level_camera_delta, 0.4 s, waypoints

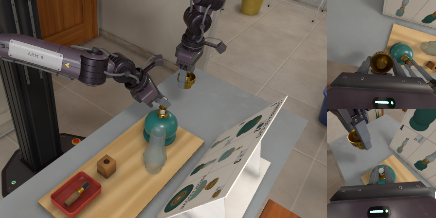R 74 627 770, 66 71 26, 37 1 -93, 15. L 140 594 855, 0 100 0, -44 0 -90, 58. Base. Camera 784, 7 65 76, 99 -11 0

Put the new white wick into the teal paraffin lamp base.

R500520500499501500529 L500499500500500500487 B500500500
